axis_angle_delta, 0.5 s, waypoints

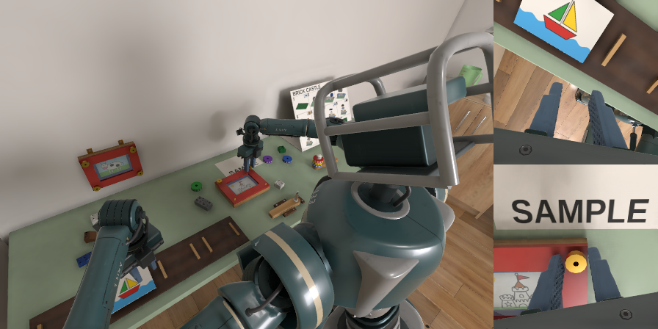R 566 -114 41, 0 0 -100, 22 -98 0, 28. L 298 404 132, -1 0 -100, 31 -95 -1, 31. Base. Camera -73 397 726, 61 -47 -64, -58 -81 5

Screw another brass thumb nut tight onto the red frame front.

right position: 0.0 0.0 0.0; rotation: 0.00 0.01 -1.00 31.5; gripper: 1.6
base: 0.0 0.0 0.0
